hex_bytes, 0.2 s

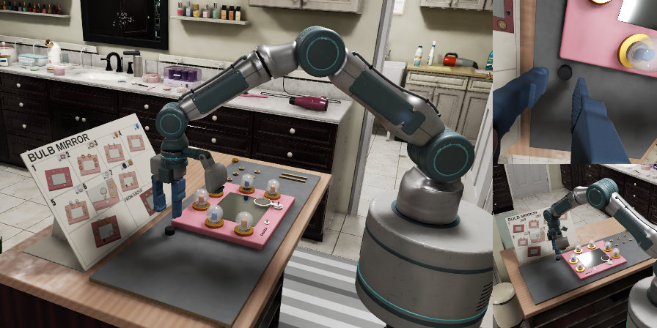R -155 527 970, 2 100 -1, 90 -2 -44, 37. Base. Camera 609, 2 37 93, 100 -6 0

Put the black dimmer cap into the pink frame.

7FE7FA8D880080080095A800800800
